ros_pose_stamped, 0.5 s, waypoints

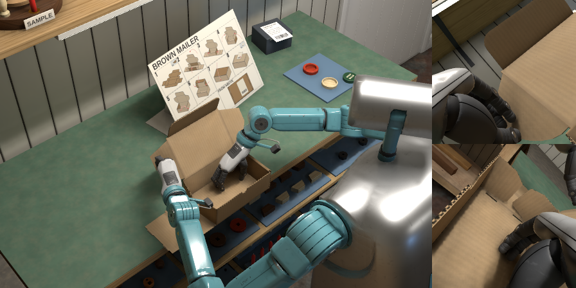R 550 60 797, 1 0 -100, 14 99 0, 56, tips 15 11 124, 21 83 125, 4 82 125. L 643 240 896, 71 -24 -66, -63 21 -75, 9, tips 15 -35 124, 21 -58 125, 4 -59 125. Base. Camera -402 927 2197, 55 -47 -69, -65 -76 -1
right_pose: {position: {x: 0.5496, y: 0.0604, z: 0.7972}, orientation: {x: 0.072, y: 0.997, z: 0.001, w: 0.005}}
right_gripper: {position: 0.0564}
right_thumb: {thumb_x: 0.0151, thumb_y: 0.0110, thumb_z: 0.1242}
right_index: {index_x: 0.0209, index_y: 0.0829, index_z: 0.1253}
right_middle: {middle_x: 0.0041, middle_y: 0.0819, middle_z: 0.1252}
left_pose: {position: {x: 0.6435, y: 0.2401, z: 0.8957}, orientation: {x: -0.533, y: 0.740, z: -0.334, w: 0.238}}
left_gripper: {position: 0.0086}
left_thumb: {thumb_x: 0.0153, thumb_y: -0.0348, thumb_z: 0.1244}
left_index: {index_x: 0.0210, index_y: -0.0581, index_z: 0.1249}
left_middle: {middle_x: 0.0041, middle_y: -0.0587, middle_z: 0.1251}
base: {forward: 0.0000, left: 0.0000, turn_left: 0.000}

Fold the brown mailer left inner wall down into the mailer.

right_pose: {position: {x: 0.5482, y: 0.0568, z: 0.7803}, orientation: {x: 0.074, y: 0.997, z: -0.013, w: -0.001}}
right_gripper: {position: 0.0603}
right_thumb: {thumb_x: 0.0170, thumb_y: 0.0116, thumb_z: 0.1250}
right_index: {index_x: 0.0209, index_y: 0.0859, index_z: 0.1263}
right_middle: {middle_x: 0.0034, middle_y: 0.0857, middle_z: 0.1270}
left_pose: {position: {x: 0.5602, y: 0.2343, z: 0.9355}, orientation: {x: -0.622, y: 0.667, z: -0.300, w: 0.278}}
left_gripper: {position: 0.0093}
left_thumb: {thumb_x: 0.0153, thumb_y: -0.0346, thumb_z: 0.1244}
left_index: {index_x: 0.0212, index_y: -0.0584, index_z: 0.1253}
left_middle: {middle_x: 0.0040, middle_y: -0.0585, middle_z: 0.1257}
base: {forward: 0.0000, left: 0.0002, turn_left: 0.000}
